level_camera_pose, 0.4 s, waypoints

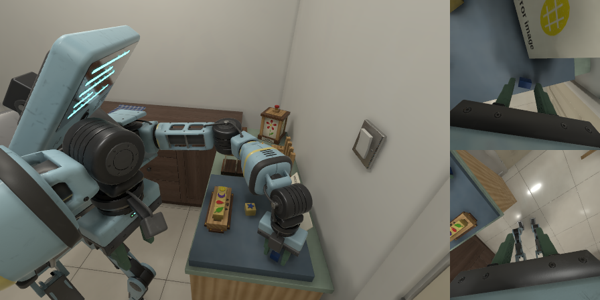R -144 356 226, 0 100 0, -44 0 -90, 46. L 163 556 343, 0 100 -1, 81 -1 -59, 40. Base. Camera 617, 2 53 85, 100 -4 0
R464589307500600500456500410046 L541639336500600499581499441040 B500500500

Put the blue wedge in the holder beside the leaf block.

L541639336500600499581499441018
